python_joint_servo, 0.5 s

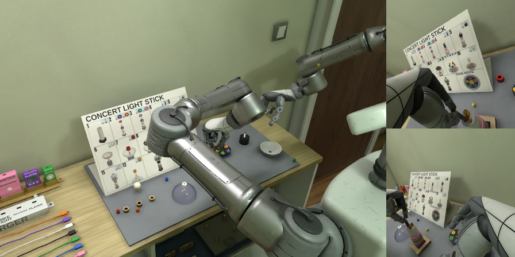R joints 126 70 -146 104 -149 -26 -47, 590 -219 215, -19 68 -71, 96 27 0, 33, tips 13 17 134, 17 85 135, 7 47 80, -11 43 71. L joints 97 34 -80 96 -115 99 -69, 603 9 180, 3 1 -100, -86 -51 -3, 0, tips 17 -38 134, 18 -59 135, 7 -48 68, -12 -47 60. Torso joints 642. Base. Camera -137 686 986, 64 -50 -59, -60 -80 3
right.servo_j([2.201, 1.224, -2.541, 1.808, -2.607, -0.459, -0.826])
right.gripper.move(0.033)
right.move_thumb(0.013, 0.017, 0.134)
right.move_index(0.017, 0.085, 0.135)
right.move_middle(0.007, 0.047, 0.080)
right.move_ring(-0.011, 0.043, 0.071)
left.servo_j([1.697, 0.586, -1.393, 1.679, -2.012, 1.729, -1.198])
left.gripper.move(0.000)
left.move_thumb(0.017, -0.038, 0.134)
left.move_index(0.018, -0.059, 0.135)
left.move_middle(0.007, -0.048, 0.068)
left.move_ring(-0.012, -0.047, 0.060)
torso.move(0.642)
base.move(0.000, 0.000, 0.000)

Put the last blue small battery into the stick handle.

right.move_thumb(0.013, 0.016, 0.134)
left.servo_j([1.697, 0.578, -1.401, 1.682, -2.023, 1.731, -1.187])
left.move_thumb(0.016, -0.052, 0.129)
left.move_index(0.020, -0.046, 0.130)
left.move_middle(0.007, -0.048, 0.069)
left.move_ring(-0.011, -0.047, 0.060)
